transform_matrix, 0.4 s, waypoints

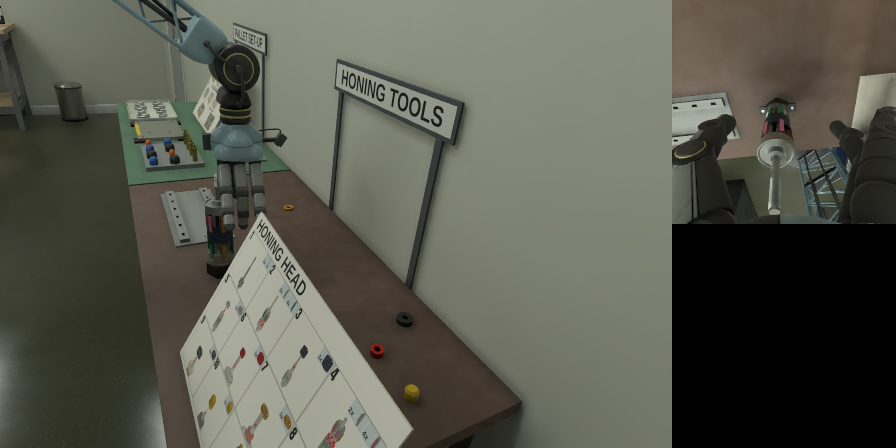R 645 -246 178, -2 -3 -100, -71 -70 4, 130, tips 0 -79 176, 30 120 161, 0 75 178, -30 125 157. Camera 15 -759 580, 80 36 -48, 45 -89 9
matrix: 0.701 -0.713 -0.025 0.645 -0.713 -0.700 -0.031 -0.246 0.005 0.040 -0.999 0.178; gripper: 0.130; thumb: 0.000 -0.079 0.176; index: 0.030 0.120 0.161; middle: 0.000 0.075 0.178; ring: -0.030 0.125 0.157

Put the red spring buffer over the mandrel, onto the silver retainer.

matrix: 0.809 -0.588 -0.025 0.666 -0.588 -0.808 -0.033 -0.298 0.000 0.041 -0.999 0.156; gripper: 0.105; thumb: 0.000 -0.068 0.176; index: 0.030 0.124 0.157; middle: 0.000 0.058 0.178; ring: -0.030 0.124 0.157
